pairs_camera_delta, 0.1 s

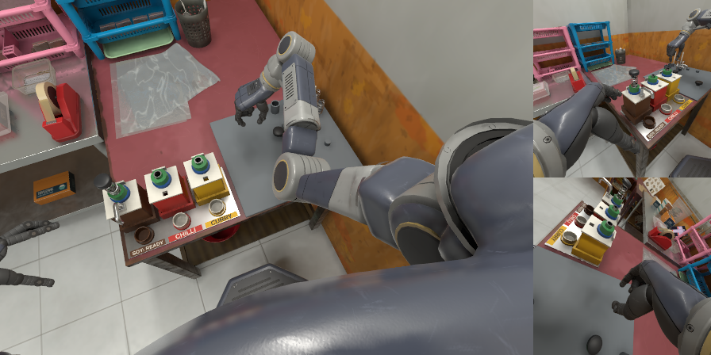R -45 -163 760, -1 44 90, -98 16 -9, 19, tips 15 23 124, 15 71 125, 6 43 74, -10 40 66, -21 39 59. L -464 163 555, 55 11 83, 8 98 -18, 96, tips 15 12 123, 21 -106 124, 4 -106 125, -13 -107 122, -28 -104 102. Base. Head -22 64. Camera 763, 0 -44 -90

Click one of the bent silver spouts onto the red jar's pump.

R: position x=+39 y=-20 z=+24 rotation rx=-0.1 ry=+2.2 rz=+3.9 grip=+1 thumb thumb_x=+0 thumb_y=-1 thumb_z=+0 index index_x=+0 index_y=+1 index_z=+0 middle middle_x=+0 middle_y=+0 middle_z=-1 ring ring_x=+0 ring_y=+0 ring_z=+0 little little_x=+0 little_y=+0 little_z=+0 | L: position x=+0 y=+0 z=+0
